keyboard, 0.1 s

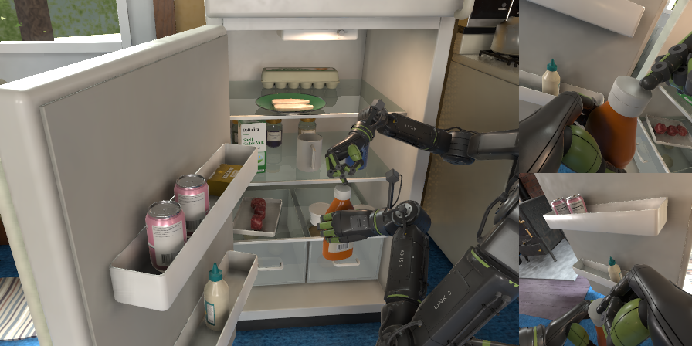R 216 473 953, 4 64 -77, -100 1 -5, 0, tips 21 44 80, 17 48 125, 6 43 74, -10 41 66, -23 39 60. L 205 585 943, -12 58 80, 99 2 13, 70, tips 14 2 125, 20 -82 125, 3 -85 125, -13 -83 122, -27 -80 109. Camera 1237, 0 43 90, 100 0 0

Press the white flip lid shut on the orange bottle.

R> f2 L> x15
